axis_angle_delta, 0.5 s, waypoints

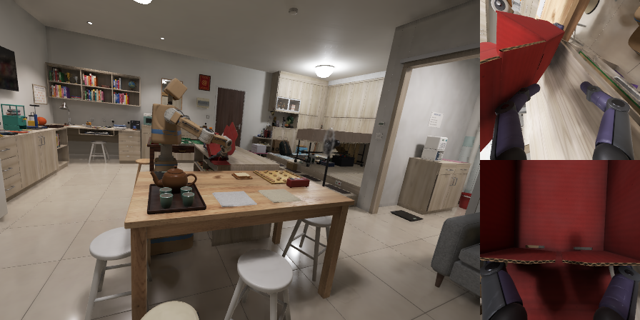R 448 -132 18, 1 82 -57, 100 -2 0, 126, tips 0 -88 137, 0 85 139. L 420 124 106, 20 -85 -48, -49 34 -81, 66, tips 0 42 146, 0 -41 147. Base. Camera -91 -1855 386, 39 90 -19, 92 -38 9

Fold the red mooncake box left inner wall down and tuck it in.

right position: 0.0 0.0 -0.1; rotation: -0.65 -0.70 0.31 0.1; gripper: 11.8; thumb: 0.0 1.6 0.9; index: 0.0 -3.1 1.3
left position: 2.0 -2.8 -0.4; rotation: 0.56 -0.45 -0.70 22.5; gripper: 6.7; thumb: 0.0 0.0 0.0; index: 0.0 -0.1 0.0
base: 0.0 0.0 0.0
